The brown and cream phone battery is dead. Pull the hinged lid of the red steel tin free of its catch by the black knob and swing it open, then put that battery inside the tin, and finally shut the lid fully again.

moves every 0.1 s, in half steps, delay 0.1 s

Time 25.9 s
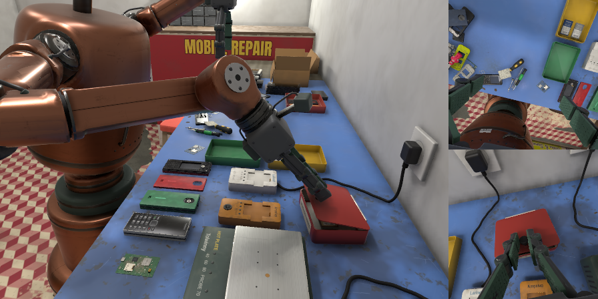C527 R542579367568573498497500400017e413534338 L497535472500600500486500401138e493483560

R494512502501500496500
R496506501
R496506501499500498500
R498504501499500498500
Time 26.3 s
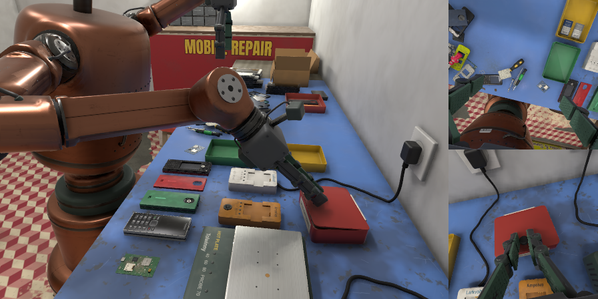C527 R541582367570572498497500400017e411535338 L497535472500600500486500401138e493483560

R498504501
R498502501501500497500
R498504501
R498504501499500498500
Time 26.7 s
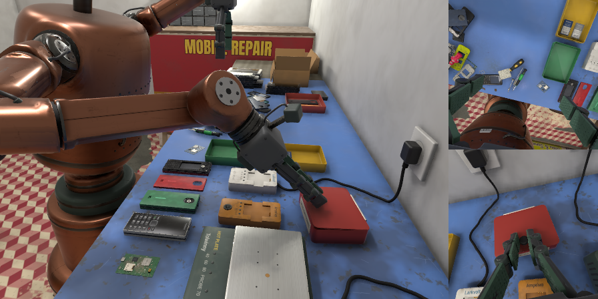C527 R541582367571571498497500400017e410535338 L497535472500600500486500401138e493483560

hold
hold
R500500500
hold
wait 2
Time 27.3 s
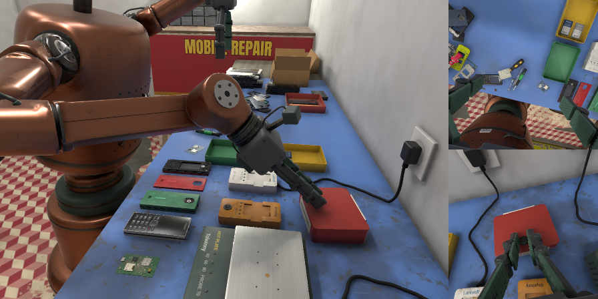C527 R541583367571570498497500400017e409536338 L497535472500600500486500401138e493483560

hold
R499500498
hold
hold
R500500500500500500511
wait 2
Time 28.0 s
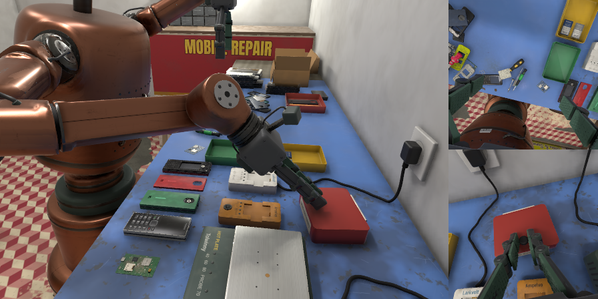C527 R541583367571570498497500400022e409536338 L497535472500600500486500401138e493483560

hold
R498496501500500500540
R490486501500500500540
R477472501500500500540
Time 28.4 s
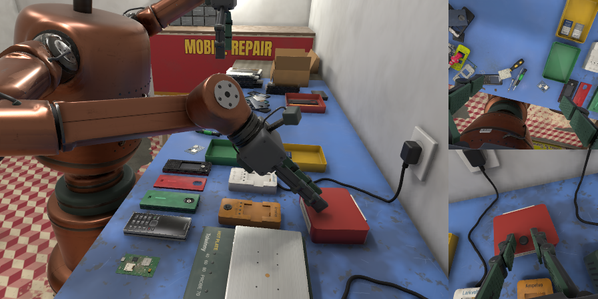C527 R541583367571570498497500400035e409536338 L497535472500600500486500401138e493483560

R461448502500500500540
R446430502500500500540
R442418501500500500533
R444420503
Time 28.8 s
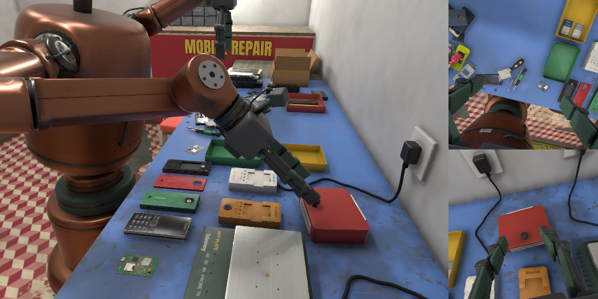C527 R534574367571570498497500400070e404527337 L497535472499600500486500401138e493483560

R456436501
R469454501
R482474502
hold
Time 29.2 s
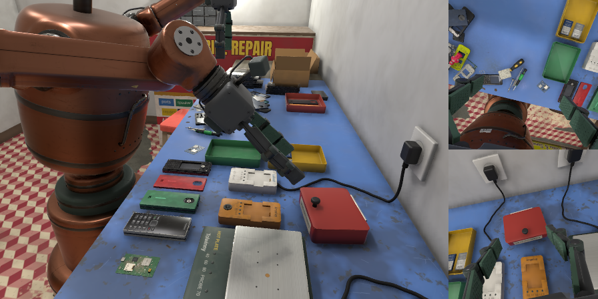C527 R526563367571570498497500400089e395512339 L497535472499600500486500401138e493483560

hold
hold
hold
hold
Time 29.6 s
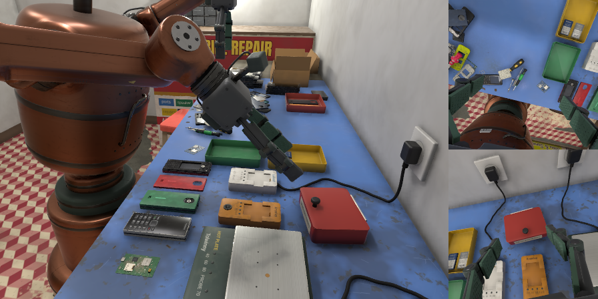C527 R526562367571570498497500400089e394509339 L497535472500600500486500401138e493483560

hold
hold
hold
hold
